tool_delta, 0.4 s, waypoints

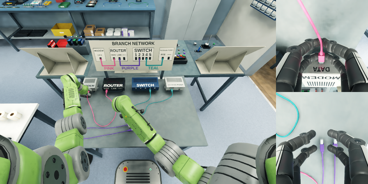R -27 726 285, 21 98 4, 16 0 -99, 22, tips 18 -19 147, 18 19 147, -18 19 146, -18 -19 146. L -399 741 510, 0 96 27, -100 0 -1, 0, tips 18 4 145, 18 -5 145, -18 -13 146, -18 11 146. Base. Head 0 54. Camera 786, 0 81 59, 100 0 0

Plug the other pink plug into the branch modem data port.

R500499500500500500501t500500500i500500500r500500500 L497500500500500500500t500476484i500535474m500540473r500460473 B500500500
